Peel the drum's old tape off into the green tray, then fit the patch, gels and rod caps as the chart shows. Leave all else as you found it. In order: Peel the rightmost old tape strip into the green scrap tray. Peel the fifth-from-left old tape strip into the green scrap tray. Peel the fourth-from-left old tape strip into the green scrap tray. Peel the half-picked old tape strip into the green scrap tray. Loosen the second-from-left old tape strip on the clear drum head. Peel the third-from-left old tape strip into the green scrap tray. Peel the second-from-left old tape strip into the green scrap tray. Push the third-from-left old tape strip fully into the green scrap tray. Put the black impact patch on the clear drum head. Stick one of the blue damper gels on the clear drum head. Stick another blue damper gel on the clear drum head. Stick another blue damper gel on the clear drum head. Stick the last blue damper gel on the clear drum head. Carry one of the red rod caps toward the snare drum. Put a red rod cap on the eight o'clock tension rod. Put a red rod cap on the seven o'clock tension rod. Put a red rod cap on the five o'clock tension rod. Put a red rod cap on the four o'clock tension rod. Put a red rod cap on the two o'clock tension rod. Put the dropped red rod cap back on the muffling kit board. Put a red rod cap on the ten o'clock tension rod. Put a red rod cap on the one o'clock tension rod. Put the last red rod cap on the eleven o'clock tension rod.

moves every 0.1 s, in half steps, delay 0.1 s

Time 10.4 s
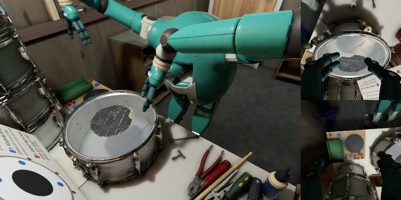C540 R408572460499600500575500434126t500425646i512574647m488574647e431548522 L491605372460591497498496400058t500541646i512466647m488466647e568534325

Lt500495500i500505500m500505500
Lt500495500i500505500m500505500
Lt500495500i500505500m500505500
Lt500495500i500505500m500505500
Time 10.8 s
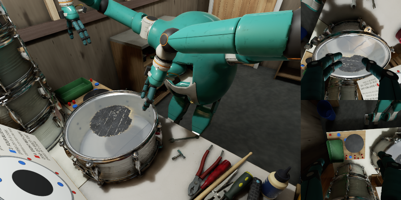C540 R408572460499600500575500434126t500425646i512574647m488574647e431548522 L491605372460591497498496400045t500534646i512472647m488472647e568534325

Lt500494500i500505500m500505500
Lt500494500i500506500m500506500
Lt500494500i500505500m500505500
Lt500494500i500506500m500506500
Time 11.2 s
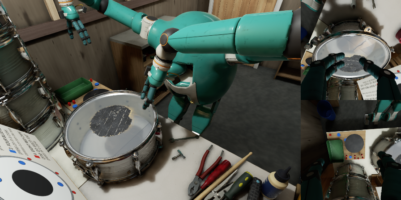C540 R408572460499600500575500434126t500425646i512574647m488574647e431548522 L491605372460591497498496400033t500528646i512478647m488478647e568534325

Lt500494500i500506500m500506500
Lt500494500i500506500m500506500
R498502501500502500500 Lt500494500i500506500m500506500
R496502501498504501500 Lt500494500i500506500m500506500
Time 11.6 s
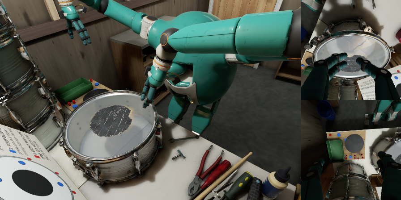C540 R408572460499600500575500434126t500425646i512574647m488574647e431548522 L491605372460591497498496400019t500521646i512484647m488484647e568534325

R497502503498504501500 Lt500494500i500506500m500506500
R497504503499504502500 Lt500494500i500506500m500506500
R495506504497506503500 Lt500494500i500506500m500506500
R493506504496508501500e503510510 Lt500494500i500506500m500506500
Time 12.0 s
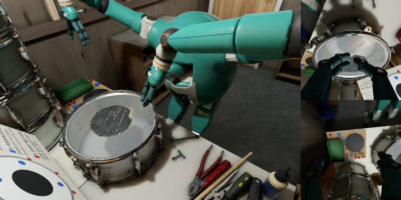C540 R407573461498600499573500431126t500425646i512574647m488574647e432548523 L491605372460591497498496400005t500514646i512491647m488491647e568534325

R493506504494510502500e500512508 Lt500494500
R491508505494510502500e503512512 Lt500494499
R491510505494512502500e506510515 Lt500493497i500505497m500505497
R489514505494512502500e503514512 L502502499t500488494i500509495m500509495
